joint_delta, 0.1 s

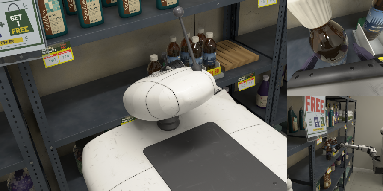R joints 80 99 -84 88 -89 43 9, 875 -315 1086, 81 3 -58, 4 -100 1, 110. Torso joints 625. Base. Camera -370 279 1881, 78 -32 -54, -44 -89 -10

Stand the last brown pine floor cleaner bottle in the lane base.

R471428578395670598170499 B500500500
